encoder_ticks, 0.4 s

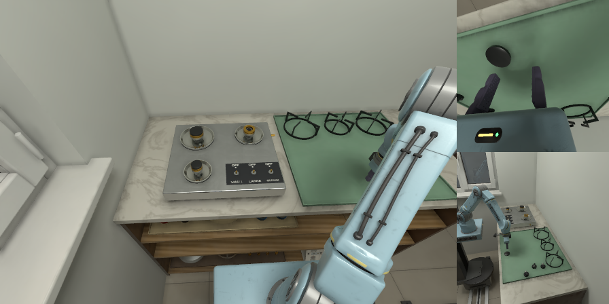R joints 38 39 -8 102 -4 46 -63, 430 -360 937, -1 0 -100, 0 100 0, 59. Torso joints 555. Base. Camera 20 180 1542, 68 -4 -73, -5 -100 0
2484,2495,1953,3212,2002,2570,1333,59,555,0,0,2048

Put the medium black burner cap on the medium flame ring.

2532,2541,1959,3143,1992,2596,1289,59,555,0,0,2048
